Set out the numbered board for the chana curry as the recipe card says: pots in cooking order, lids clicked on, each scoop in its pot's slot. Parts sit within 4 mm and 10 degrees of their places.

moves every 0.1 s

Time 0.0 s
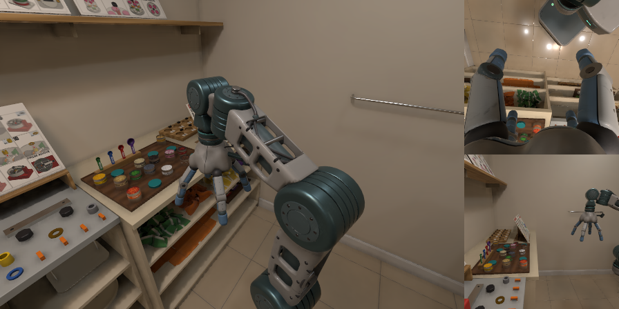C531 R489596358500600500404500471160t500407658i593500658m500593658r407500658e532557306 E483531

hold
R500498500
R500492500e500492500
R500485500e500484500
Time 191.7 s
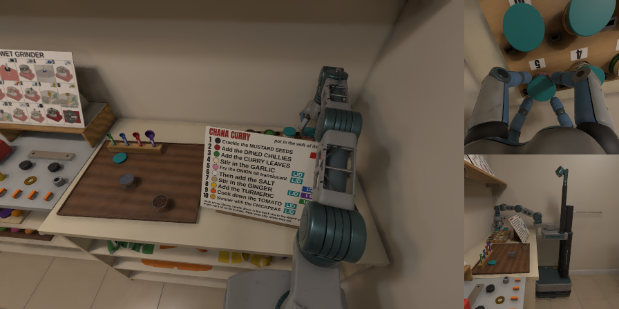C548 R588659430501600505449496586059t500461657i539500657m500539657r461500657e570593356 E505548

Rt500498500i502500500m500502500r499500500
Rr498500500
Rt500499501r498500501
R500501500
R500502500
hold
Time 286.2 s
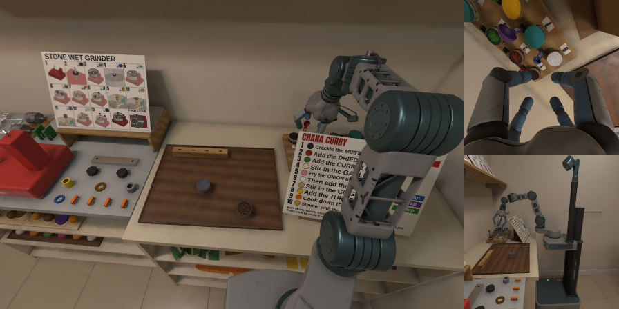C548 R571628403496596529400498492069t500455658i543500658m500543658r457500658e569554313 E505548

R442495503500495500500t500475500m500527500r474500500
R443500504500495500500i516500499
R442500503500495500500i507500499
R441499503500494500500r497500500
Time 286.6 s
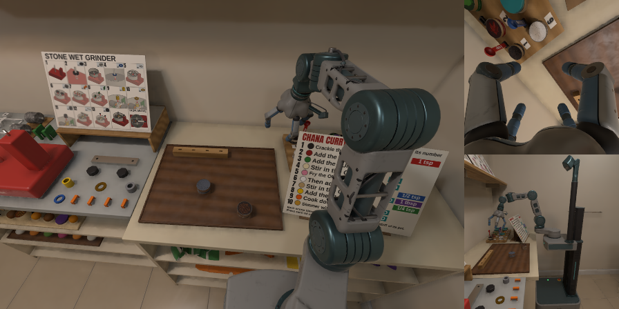C548 R547628404494596528401498485109t500436658i564500658m500564658r437500658e560553314 E505548

R443500503500495500500e481502508
R444500503500495500500
R447500503500496500500
R456500502500497501500
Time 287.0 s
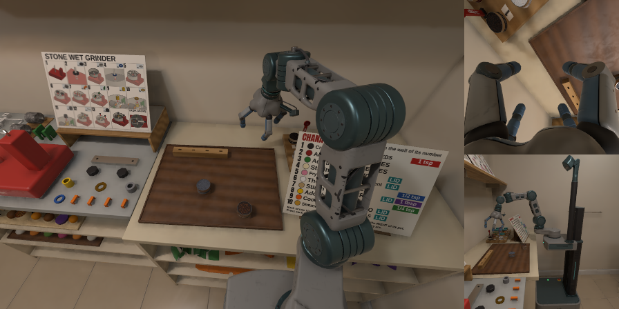C548 R524628405493596528402499479110t500436658i564500657m500564658r436500658e551554318 E505548

R468500501500497501500
R485499501
R495500500
hold
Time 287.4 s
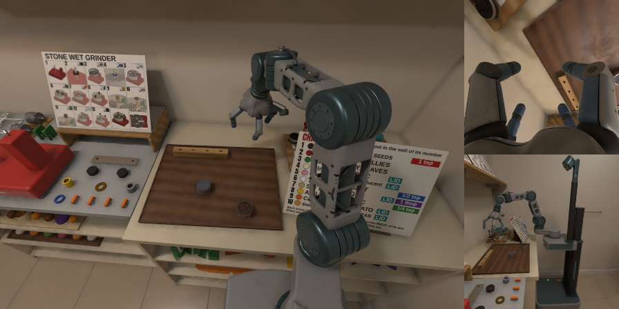C548 R518628405492596528403498477110t500436658i564500657m500564658r436500658e547555320 E505548

hold
hold
hold
hold
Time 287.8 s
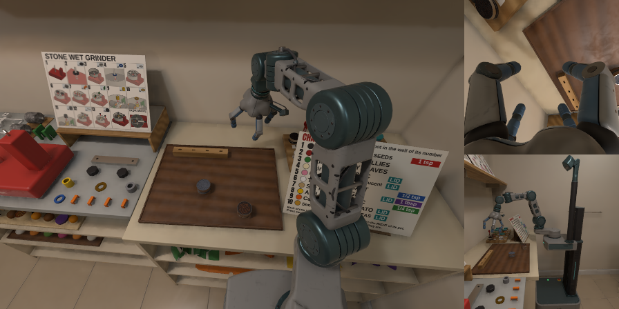C548 R518628405491596528403498477110t500436658i564500657m500564658r436500658e547555320 E505548

hold
hold
hold
hold
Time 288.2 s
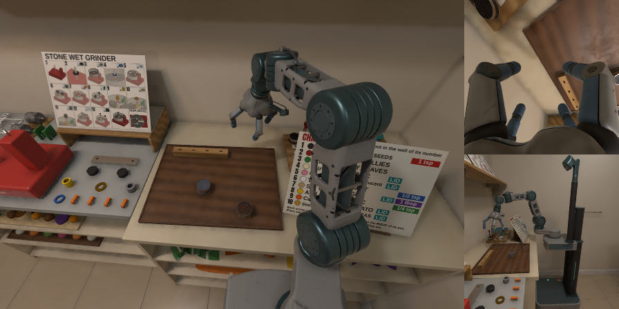C548 R518628405491596528403498477110t500436658i564500657m500564658r436500658e547555320 E505548

done
